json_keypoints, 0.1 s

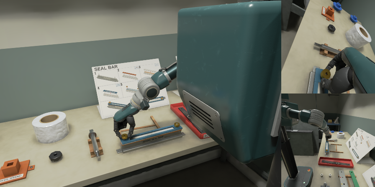R 458 163 72, -2 1 -100, 29 96 0, 10, tips 15 30 124, 15 65 125, 7 45 63, -10 43 56, -22 41 51. Camera -214 289 526, 89 -27 -37, -31 -95 -5
{"arm": {"points": [459.6, 162.2, 191.6, 453.2, 149.2, 71.5, 461.8, 177.5, 71.7], "thumb": [14.8, 30.0, 124.0], "index": [15.1, 64.6, 125.1], "middle": [6.6, 44.6, 62.9], "ring": [-9.8, 43.1, 55.8], "little": [-21.7, 41.4, 51.1]}}

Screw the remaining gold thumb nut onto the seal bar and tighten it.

{"arm": {"points": [459.7, 162.1, 185.5, 454.8, 153.7, 65.5, 460.6, 172.9, 65.5], "thumb": [16.8, 46.5, 119.2], "index": [18.0, 48.8, 120.0], "middle": [6.5, 44.1, 63.6], "ring": [-10.0, 42.6, 56.0], "little": [-20.9, 40.6, 51.9]}}
